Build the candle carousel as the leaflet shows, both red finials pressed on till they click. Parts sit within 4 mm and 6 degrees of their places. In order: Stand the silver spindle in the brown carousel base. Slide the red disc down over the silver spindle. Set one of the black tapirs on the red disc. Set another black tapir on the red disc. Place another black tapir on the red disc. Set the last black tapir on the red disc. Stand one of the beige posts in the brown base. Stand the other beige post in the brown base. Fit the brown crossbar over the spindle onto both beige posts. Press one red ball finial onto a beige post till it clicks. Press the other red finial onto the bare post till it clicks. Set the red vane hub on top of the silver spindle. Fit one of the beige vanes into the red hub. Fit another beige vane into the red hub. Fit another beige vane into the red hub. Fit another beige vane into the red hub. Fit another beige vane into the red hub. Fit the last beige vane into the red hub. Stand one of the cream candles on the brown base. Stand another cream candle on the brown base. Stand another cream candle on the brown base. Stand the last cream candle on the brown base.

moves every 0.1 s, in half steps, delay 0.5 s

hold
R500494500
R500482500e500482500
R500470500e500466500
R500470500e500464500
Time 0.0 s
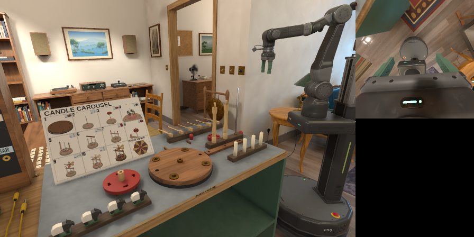C518 R648530580500600500509500600110e736450560

R500482500e500478500
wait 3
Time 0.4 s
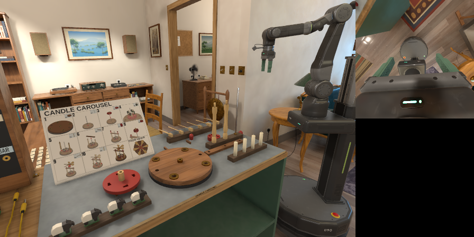C518 R648526580500600500509500600110e736446560

hold
hold
B500504499
B501511498
B502519496
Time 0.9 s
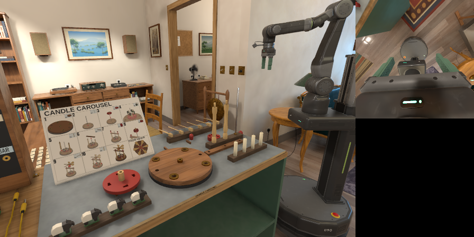C518 R648523580500600500509500600110e736443560

B502527495
B503534493
B504541492
B504547490
B504552489
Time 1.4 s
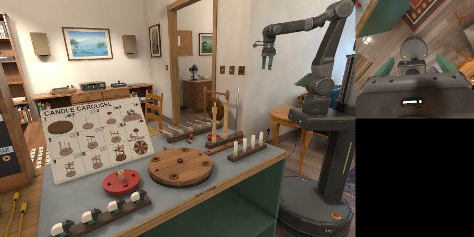C518 R648523577500600500509500600110e735443556

B505557488
B506561488
B506564487
B506567486
